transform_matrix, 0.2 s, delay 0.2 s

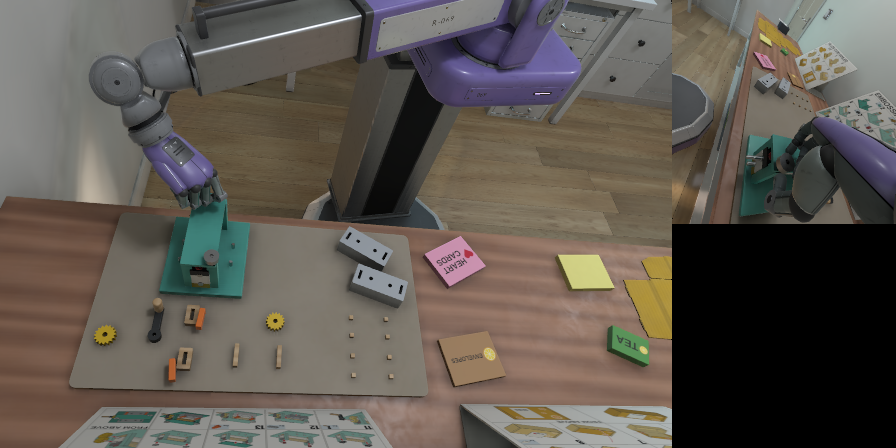R 275 -616 113, 0 -1 -100, 67 74 -1, 13, tips 18 25 104, 17 71 106, 7 36 86, -8 31 78, -18 32 70. Base. Camera 785 -605 766, -53 28 -81, 23 96 18
matrix: -0.740 0.672 -0.004 0.275 0.672 0.740 -0.013 -0.616 -0.006 -0.012 -1.000 0.113; gripper: 0.013; thumb: 0.018 0.025 0.104; index: 0.017 0.071 0.106; middle: 0.007 0.036 0.086; ring: -0.008 0.031 0.078; little: -0.018 0.032 0.070
base: 0.000 0.000 0.000

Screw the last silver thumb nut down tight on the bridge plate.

matrix: -0.924 0.383 0.002 0.276 0.383 0.924 0.004 -0.615 0.000 0.005 -1.000 0.115; index: 0.017 0.070 0.106; ring: -0.008 0.031 0.077
